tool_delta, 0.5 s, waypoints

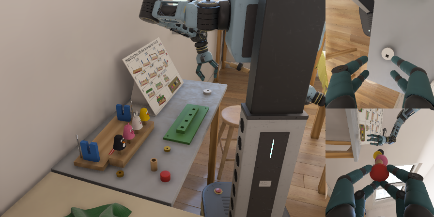R 587 541 1220, -81 -24 54, 17 -97 -18, 28, tips 19 -23 130, 19 21 130, -19 5 130, -19 -4 131. L 230 532 1349, 27 96 -13, -94 29 19, 49, tips 19 33 131, 19 -33 131, -19 -33 131, -19 33 131. Base. Camera 631, -1 47 88, 100 3 0

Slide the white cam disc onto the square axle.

R500500500500500500485t499533483i508452461m500457456r500544453 L505517546466495521501t500500500i500499500m500500500r500500500 B500500500
